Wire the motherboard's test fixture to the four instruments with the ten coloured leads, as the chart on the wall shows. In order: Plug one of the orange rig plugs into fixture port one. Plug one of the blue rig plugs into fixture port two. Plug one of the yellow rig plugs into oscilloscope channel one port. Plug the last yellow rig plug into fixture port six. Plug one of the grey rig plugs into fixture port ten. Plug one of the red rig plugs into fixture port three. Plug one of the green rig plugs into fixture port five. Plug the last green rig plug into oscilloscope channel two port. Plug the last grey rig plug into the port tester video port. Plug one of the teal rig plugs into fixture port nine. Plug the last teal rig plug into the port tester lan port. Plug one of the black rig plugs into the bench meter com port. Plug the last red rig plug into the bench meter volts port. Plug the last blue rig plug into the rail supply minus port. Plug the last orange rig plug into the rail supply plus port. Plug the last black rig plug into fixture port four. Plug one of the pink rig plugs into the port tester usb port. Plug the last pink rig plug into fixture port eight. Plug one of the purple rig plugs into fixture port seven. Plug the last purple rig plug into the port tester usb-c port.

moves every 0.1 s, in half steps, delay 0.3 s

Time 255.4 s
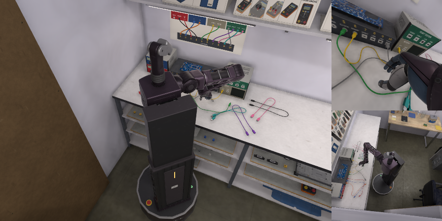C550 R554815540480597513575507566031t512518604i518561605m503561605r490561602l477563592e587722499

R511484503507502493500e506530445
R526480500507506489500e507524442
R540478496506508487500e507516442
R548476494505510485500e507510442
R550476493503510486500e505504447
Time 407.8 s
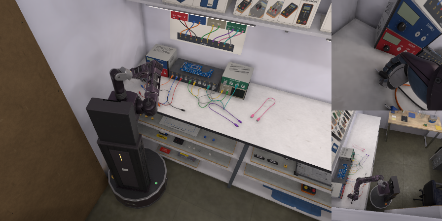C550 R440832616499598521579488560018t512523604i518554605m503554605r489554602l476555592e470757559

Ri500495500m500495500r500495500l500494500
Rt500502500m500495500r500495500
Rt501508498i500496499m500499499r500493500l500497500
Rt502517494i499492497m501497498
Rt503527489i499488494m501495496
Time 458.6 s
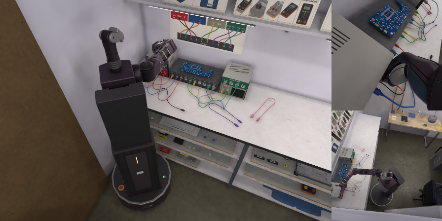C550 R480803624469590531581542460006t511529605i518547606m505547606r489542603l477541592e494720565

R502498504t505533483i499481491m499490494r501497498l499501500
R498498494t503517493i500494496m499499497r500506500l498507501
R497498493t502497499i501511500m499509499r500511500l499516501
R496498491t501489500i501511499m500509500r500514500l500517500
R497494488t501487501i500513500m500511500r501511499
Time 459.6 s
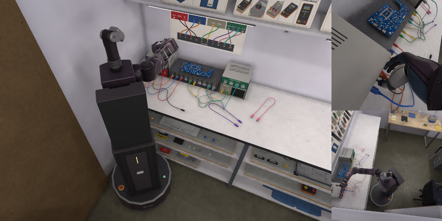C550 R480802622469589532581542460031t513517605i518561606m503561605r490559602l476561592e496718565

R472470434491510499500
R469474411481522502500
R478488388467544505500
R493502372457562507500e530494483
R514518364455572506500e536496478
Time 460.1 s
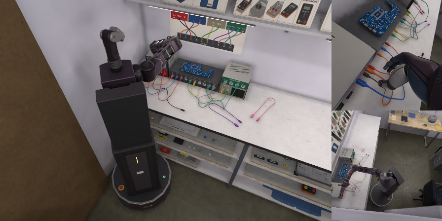C550 R476795612471590531579541455030t513518605i518561605m503561605r489561602l477563592e502713562

R532526365460572504500
R547534369466568501500
R559538373471566497500
R566540379475564491500
R570540383477560486500
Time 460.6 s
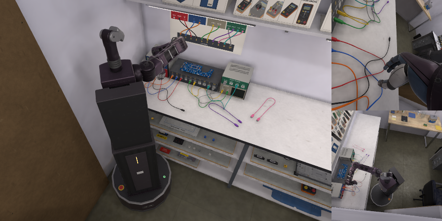C550 R478798581478596515542523412030t513518605i518560605m503561605r489561602l477563592e510711556

R574542388478556483500
R579544390479554481500e549524427
R582548396477554477500e538526436
R583550404476550475500e525524452
R572550419477542477500e511526474
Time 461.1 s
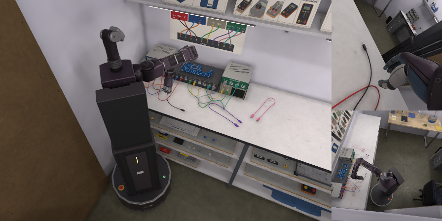C550 R495808552492600503493503400030t513518605i518560605m503561605r489561602l477563592e525717540

R558550438481532482500e502528488
R537544460489518489500
R521536478
R507522491
R500508496500500500500
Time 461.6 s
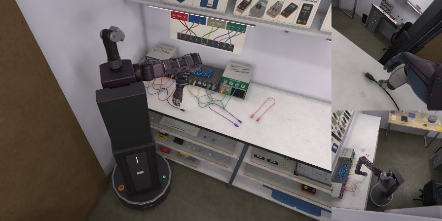C550 R513820531508599485458490410030t513518605i518560605m503561605r489561602l477563592e531723530

R497500499
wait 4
R496500502
hold
hold
R500498500
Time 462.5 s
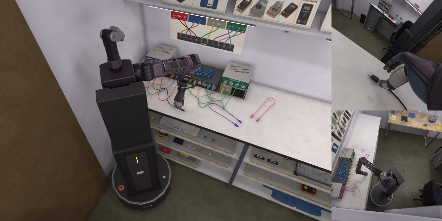C550 R515824529508598485456490411030t513518605i518560605m503561605r489561602l477563592e530725531

hold
hold
R504508498500502500500t500506500i500494500m500495500r500495500l500495500
R509518496500506500500
R513528495500508500500t500506500i500494500m500495500r500495500l500495500
R511532495t500505500i500494500m500495500r500494500l500495500
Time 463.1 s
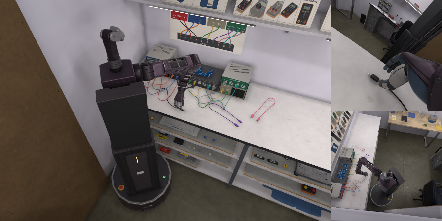C550 R515824529508599485456490411030t513518605i518560605m503561605r489561602l477563592e530726531

R506530498t500505500i500494500m500495500r500495500l500495500
R502524499t499505500i500494500m500495500r500494500l500495500
R499514498t499506500i500494500m500495500r500494500l500495500
R499508498500502500500t500501500i500499500m500495500r500494500l500495500
Rr500494500l500495500
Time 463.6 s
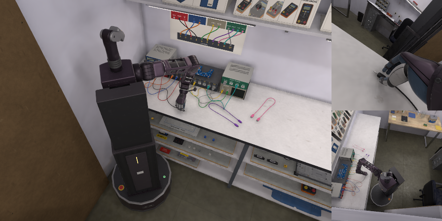C550 R518831529507598484453489412014t513526605i518551606m503553605r489553602l477555592e528730533

Rt501512496i499492497m500498498r500495500l500494500
Rt502522492i499486495m500495497l500494500
Rt503529487i499483493m500493496r500497499
hold
Rt503527488
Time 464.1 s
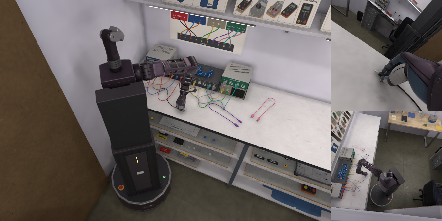C550 R518832528507599484452489413009t513528605i518549606m503549606r489545603l477547592e527731533

Rr501495498
hold
hold
R504482500
R510460504499496498500
R528438514501480497500
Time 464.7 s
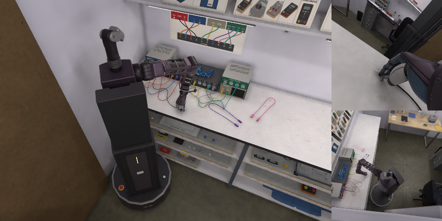C550 R518833528507599484452489413007t513529605i521548606m503549605r489543603l477543592e527731533

R542430528504460498500
R548436547506438499500
R543452566506418499500
R529468583508408499500
R513480592508406499500
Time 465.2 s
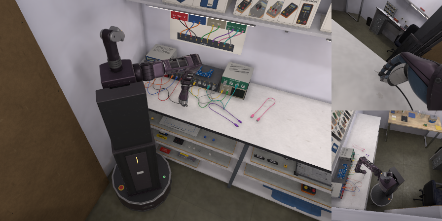C550 R525821532510599487468491406007t513529605i521548606m503549605r489542602l477543592e531724529

R494490603507404501500e475500543
R478498612508404503500
R460506621506406504500
R450516621506412504500
R450524608504428505500
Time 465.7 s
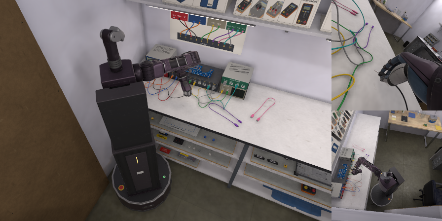C550 R530815554512599503543498410007t513529605i521548606m503549605r489542602l477543592e529722533

R457528588504446505500
R472530562503468503500
R484530539
R494518518
hold
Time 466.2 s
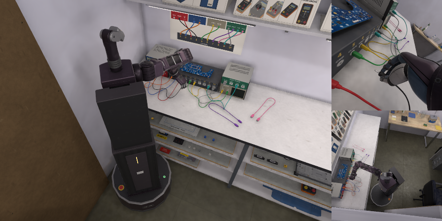C550 R520820580503599512587503450007t513529605i521548606m503549605r489542602l477543592e519726547

R498500501
hold
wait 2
R505498513
R512498528502500499500
R518498542
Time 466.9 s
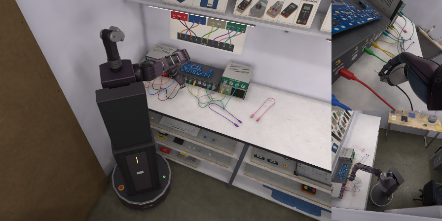C550 R519824584503599513588504453007t513529605i521548606m503549605r489542602l477543592e514729550

R520498548
R520498546502500499500
R518498538
R510498524
R506498515
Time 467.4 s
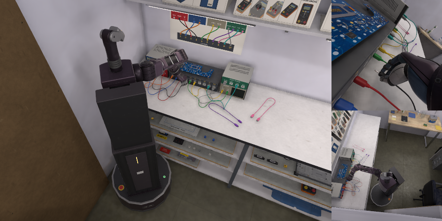C550 R523823593503599513588504453007t513529605i521548606m503549605r489542602l477543592e511731552

R503498507
R502498506
R502498506
R502498506
hold
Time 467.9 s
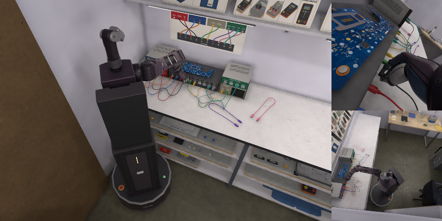C550 R525823598503599514588504453007t513529605i521548606m503549605r489542602l477543592e508733554

hold
hold
R501498506t504534482i495481491m501491496r501495498
R502498510t505536481i495480491
R504498516
R504500516t505536480i496479490
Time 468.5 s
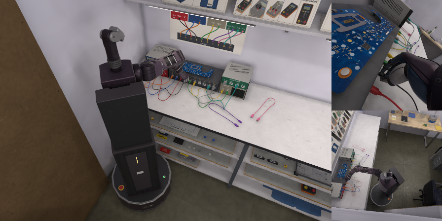C550 R526823599503599514588504453007t513529605i521547606m503549605r489543602l477543592e507734554

R507498517
R508500518m501489495r502494497l500499500
R508500518
hold
R505500511
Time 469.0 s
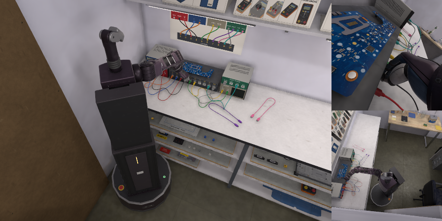C550 R527823601503599513588504453006t511530605i517548606m503549605r489543603l477543592e505735555

hold
hold
hold
R500498504t507535481m500490495r501495498l500501500
R497498497t505523490i500488495m500497498r500503499l498507501
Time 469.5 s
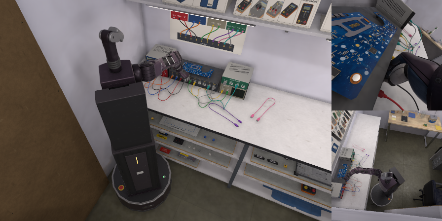C550 R527823602503599513588504453006t510530605i517548606m504549605r490543603l477542592e503736556

R496498495t503500498i501507499m500509499r499515500l498516501
R495498493t502484500i501514500m500516500r500520500l500522500
R497494493t502481500i501514499m500515500r501516500
R495490489t501482500i500513499r501510499l501510499
R496480486t500493500i500506499m500507500l501505499
R496472484t500499500i500503500e522470495
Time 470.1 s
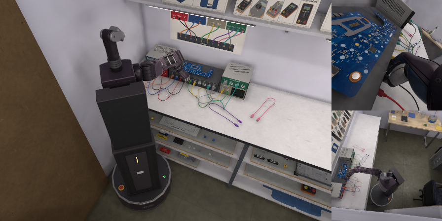C550 R527824601503599514588504453015t512528604i517554606m504557605r489556603l475557593e505735555

R492464477501498506500m500501500l500501500e536458487
R490460467500498515500
R494450455506512524500m500498500
R501444447514530529500
R510448448519554529500
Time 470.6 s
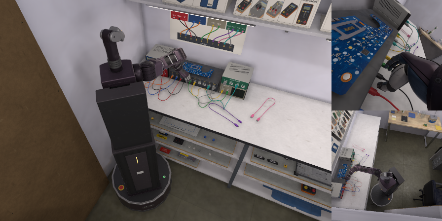C550 R526819598502599514588505453042t513512604i518566605m504567605r490566602l477568591e510729554

R514458451521574528500
R514468457518586527500
R514476457515590526500
R512482458510590524500
R512486458505590522500
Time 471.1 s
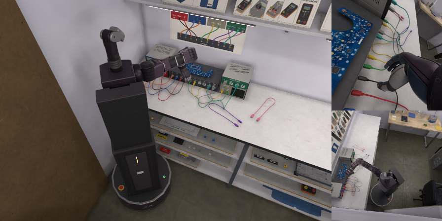C550 R526807587488595528566529431041t513513604i518566605m504565605r490566602l477568592e526719539

R511490459502588521500
R511496454499590522500
R508498453494590522500
R508500453490588522500
R506504452485588521500
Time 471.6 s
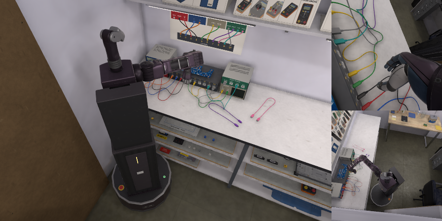C550 R530803578498590543495543410041t513513604i518566605m504565605r490566602l477568592e533716526

R504506448483588522500
R503508446479588522500
R502510445474586522500
R502514443473584523500
R501516445471582523500
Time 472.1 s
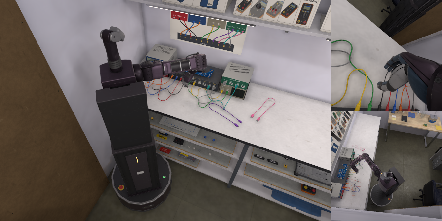C550 R532804565511595531426528438041t513513604i518566605m504565605r490566602l477568592e537715517

R499514452474572522500
R498512460480560519500
R497510467487540514500
R497508473491526508500
R496504484
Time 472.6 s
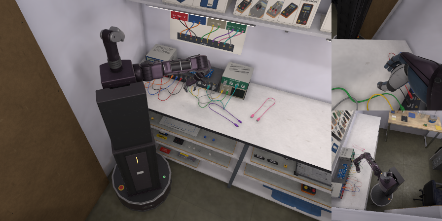C550 R533807552505600504400505494041t513513604i518566605m504565605r490566602l477568592e538714512

R497500493496504502500
hold
hold
R496500502
R496494502
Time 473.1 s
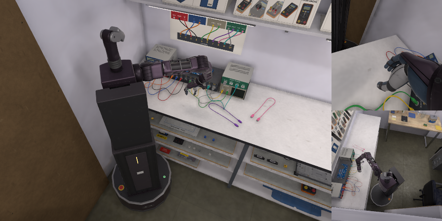C550 R532809545496600495402497521041t513513604i518566605m504565605r490566602l477568592e539714511

R498482501e500486500
R497464499e500470496
R497452499e502460495
R496454500e500460496
R497460499e500464500
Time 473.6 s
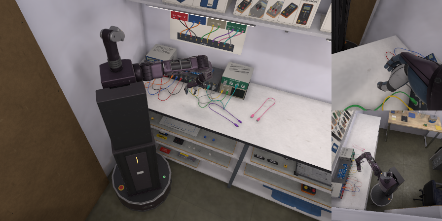C550 R532808546496600494402497520041t513513604i518566605m504565605r490566602l477568592e539713510

R498464501e500468504
R498470501e499470507
R496482502e496476517
hold
hold
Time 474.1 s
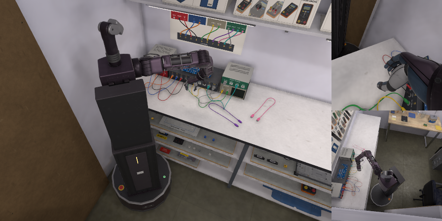C550 R532797546496600494402497520041t513513604i518566605m504565605r490566602l477568592e539703509

hold
hold
hold
B499499501
B496496502
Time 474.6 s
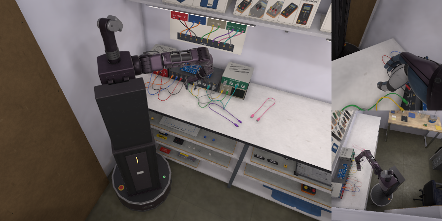C550 R532796546496600494402497520041t513513604i518566605m504565605r490566602l477568592e538700511

B490492504
B484487507
B478481509
B473477511
B468473514
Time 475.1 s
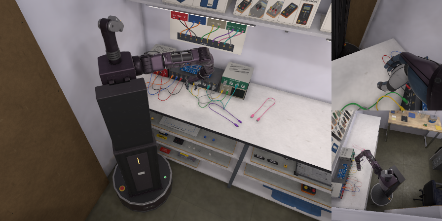C550 R533795545496600494402497520041t513513604i518566605m504565605r490566602l477568592e540700510

B464469516
B459465518
B456462519
B453459520
B450456522
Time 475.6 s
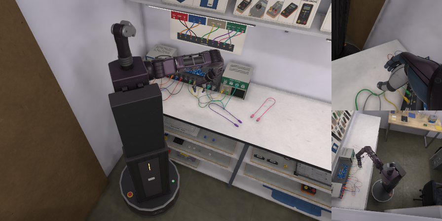C550 R548795538496600494401497515041t513513604i518566605m504565605r490566602l477568592e554700504

R499498498 B447454523
B446453523
B445452524
B444452525
B445453524
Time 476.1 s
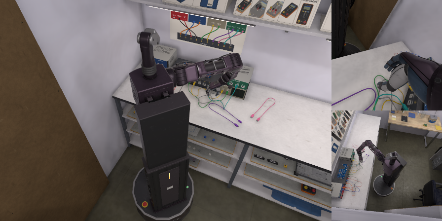C550 R571795527497600494400497507041t513513604i518566605m504565605r490566602l477568592e579700495

B446453523
B447453523
B449455522
B450457522
B453460521
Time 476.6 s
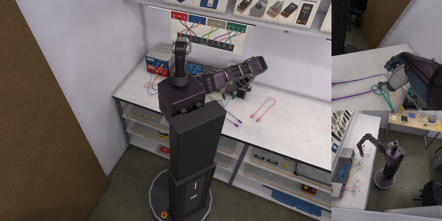C550 R598795518497600494400497498041t513513604i518566605m504565605r490566602l477568592e609700486

B457463519
B462467516
B465470515
B470474513
B475479511
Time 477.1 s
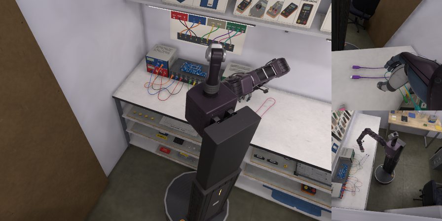C550 R621795512498600494401497490041t513513604i518566605m504565605r490566602l477568592e635700481

B480484508
B486489506
B492493504
hold
hold
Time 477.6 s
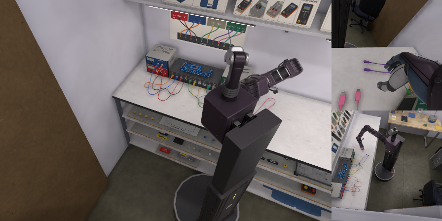C550 R634795509498600493401497486041t513513604i518566605m504565605r490566602l477568592e651700479

hold
hold
hold
R506502500500510500500t500501500r500497500l500497500
R510508501500522500500t500510499i500495500m500498500
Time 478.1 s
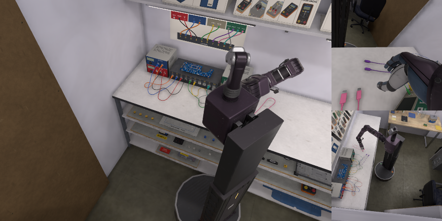C550 R635795510498600493401497486041t513513604i518566605m504565605r490566602l477568592e653700479

R514518503502536502500t500503500i500496500m500497500
R518528503502548502500t501512498i500493499m500496499
R524542505502562502500t500498500i500499500m500499500
R530554506502572500500i500501500
R530568506504576500500t499494501
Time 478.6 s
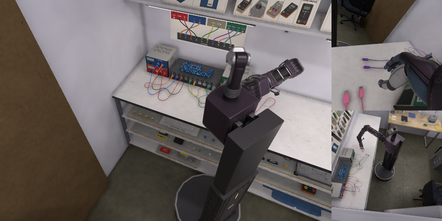C550 R637798510496600494400496503032t513518604i518562605m504563605r490563602l477565592e653700479

R530576504504574500500e471562526
R524580503504560498500e473574517
R518578499502544498500e476576503
R506562500502526498500e482568499
R500542500
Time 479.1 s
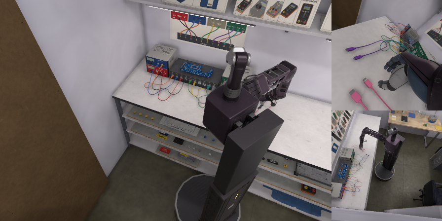C550 R644813512493600499418495557034t513516604i518562605m504563605r490563602l477565592e648708484

R496522498
R496508498
hold
hold
R494508496500502500500t500505500i500496500m500496500r500496500l500495500
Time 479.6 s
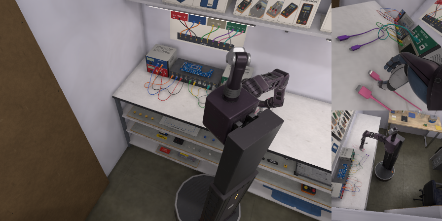C550 R646825512494600501428495569034t513516604i518562605m504563605r490563602l477565592e644722484

R489518491500504500500
R487528489500506500500t500505500i500496500m500496500r500496500l500495500
R489532491t500504500i500496500m500496500r500496500l500495500
R492530494t500504500i500496500m500496500r500496500l500495500
R496524496t500504500i500496500m500496500r500496500l500495500
R496516498t500504500i500496500m500496500r500496500l500495500
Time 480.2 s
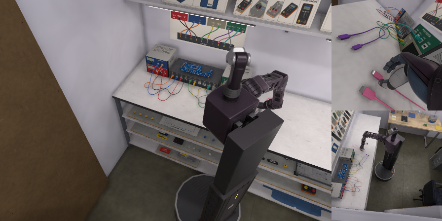C550 R645828510494600501430495571026t513520604i518559605m504559605r490559602l477560592e643725484

R498508498t500504500i500496500m500496500r500496500l500495500
Rt500504500i500496500m500496500r500496500l500495500
Rt500499500i500496500m500496500r500496500l500495500
Rt500505498i500498499m500499499r500496500l500499500
Rt501515495i500494497m500497498
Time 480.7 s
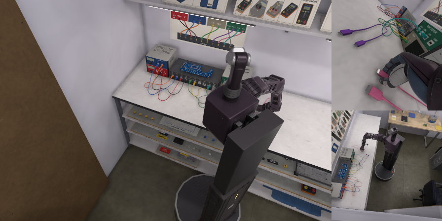C550 R644833510494600501430495571015t513525604i518553605m504553605r490553602l477552592e641730483

Rt502524491i499490496m500496498l500501500
Rt502524490i499489496m500495498
Rm500494498
Rt502522491i500487495m500493497l500499500
hold
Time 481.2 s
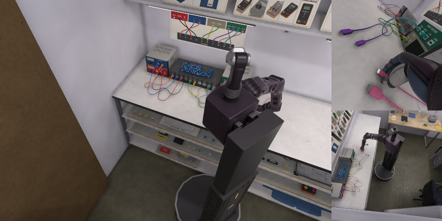C550 R645833509494600501430495571012t513528604i518551605m504552605r490548602l477550592e641730483

Rt502521491
hold
R494490502500504504500
R494470502500508508500
R492448506503500510500
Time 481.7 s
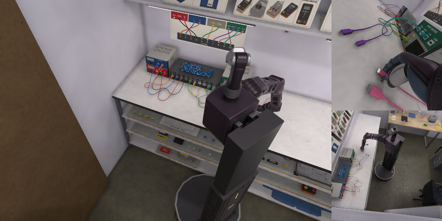C550 R645833509494600501430495571011t513529604i518552605m503552605r490548602l477549592e641731483

R484432509506482508500
R479430511512456503500
R475436515520432499500
R473446517524416495500
R471454518524410493500
